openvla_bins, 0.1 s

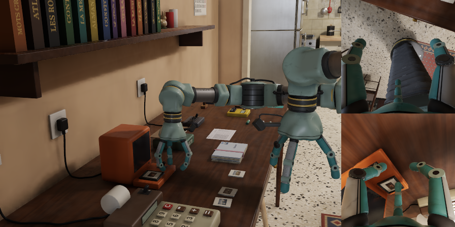R 4 172 1246, -1 98 18, 16 18 -97, 58, tips 0 -37 146, 32 18 147, -32 18 147. L 287 135 843, 3 96 26, -41 -23 88, 142, tips 0 82 147, 71 -41 147, -71 -41 147. Camera 536, -3 -97 -26

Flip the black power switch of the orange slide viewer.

125 128 129 128 128 127 104 128 128 128 128 128 128 128 128 128 128 128 128 128 128 128 255 128 128 128 128 128 128 128 128 128
